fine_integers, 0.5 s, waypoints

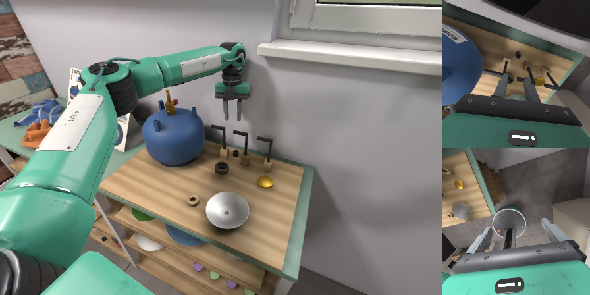R 488 -208 435, 0 0 -100, 0 -100 0, 110. L 731 322 197, -9 -10 -99, 20 -98 8, 35. Base. Head 29 38. Camera 131 42 573, 69 38 -62, 48 -88 0
48792,-20846,43468,-31406,15,19,11000,73070,32162,19673,30291,3071,-1531,3496,0,0,0,5007,6627

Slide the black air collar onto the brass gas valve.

48806,-20828,43461,-31411,15,9,11000,74435,30547,8264,30443,1008,-1623,3496,-9,-1,5,5004,6627
